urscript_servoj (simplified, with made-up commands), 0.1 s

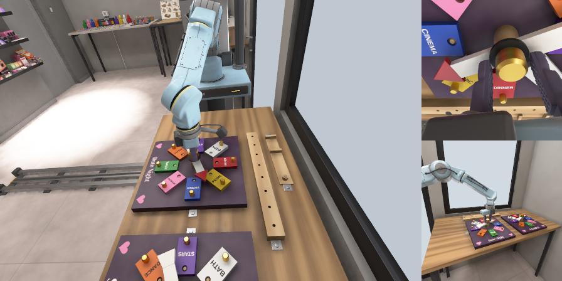R joints -5 62 -21 61 1 71 45, 728 -53 64, 0 0 -100, -99 -17 0, 38. Torso joints 511. Base. Camera 1169 35 471, -78 -6 -62, 1 99 -10
servoj([-0.0797, 1.0788, -0.3591, 1.0578, 0.0208, 1.2458, 0.7791])
rq_move(120)
set_torso([0.511])
set_base([0.000, 0.000, 0.0000])

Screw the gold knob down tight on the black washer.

servoj([-0.0386, 1.0514, -0.2342, 1.0849, -0.0910, 1.2085, 0.3649])
rq_move(122)
